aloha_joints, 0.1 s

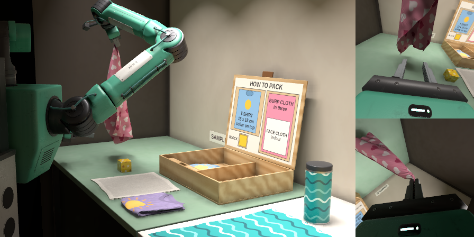R joints 146 47 -100 105 -90 85 -61, 565 -239 511, 78 -3 -62, 55 49 67, 2. L joints 81 23 -99 128 -2 -54 86, 482 -134 126, 59 -78 -21, -80 -61 0, 44. Torso joints 506. Base. Camera -1345 -789 493, 98 15 -15, 15 -99 0
[1.416, 0.400, -1.723, 2.237, -0.039, -0.936, 1.508, 0.40, 2.553, 0.827, -1.738, 1.841, -1.567, 1.480, -1.070, 0.02, 0.506, 0.000, 0.000, 0.000]

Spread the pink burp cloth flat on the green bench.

[1.415, 0.358, -1.712, 2.201, -0.032, -0.927, 1.507, 0.40, 2.553, 0.827, -1.738, 1.841, -1.567, 1.480, -1.071, 0.00, 0.506, 0.000, 0.000, 0.001]
